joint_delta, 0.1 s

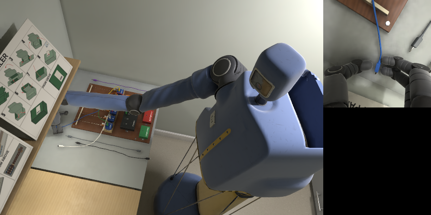R joints 41 9 6 45 -39 -85 -74, 962 -361 4, 0 0 -100, -23 97 0, 20, tips 0 -22 159, 15 20 160, -15 21 160. Torso joints 934. Base. Camera 511 478 1557, -13 -54 -83, -99 5 12

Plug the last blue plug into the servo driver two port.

R500500499500500501500498t500502500i500498500m500498500 B500500500
